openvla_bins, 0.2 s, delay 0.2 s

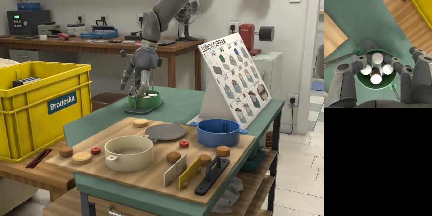R -99 -54 1369, -27 93 23, -34 -32 88, 34, tips 0 -31 176, 30 94 176, 0 26 178, -30 95 176. Base. Camera 415, -2 -95 -30

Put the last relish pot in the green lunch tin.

128 128 128 128 128 128 63 128 128 128 128 138 123 128 129 128 128 137 124 128 128 128
